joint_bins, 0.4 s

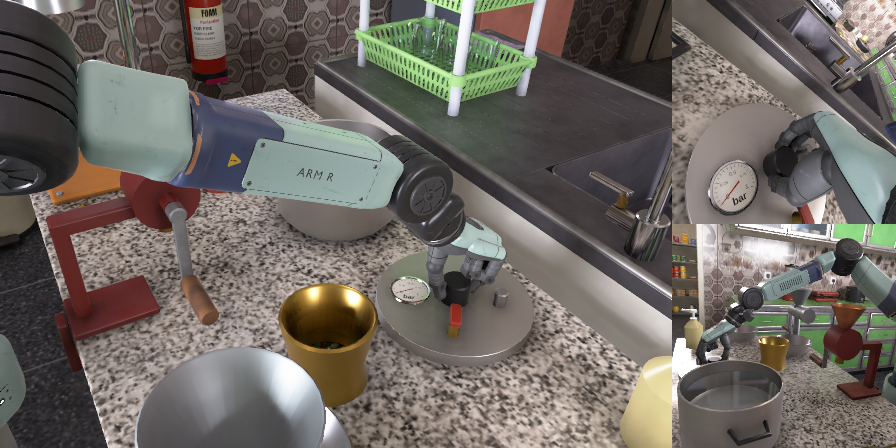R joints 4 54 48 79 -42 28 1, 614 338 839, 0 0 -100, 66 75 0, 30, tips 15 25 124, 24 69 125, 5 71 125, -10 43 56, -22 42 51. Camera 646 -292 1365, -25 78 -58, 95 32 2

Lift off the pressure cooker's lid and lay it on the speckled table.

128 129 127 128 128 127 128 94 126 96 141 131 147 134 128 145 134 128 128 128 128 128 128
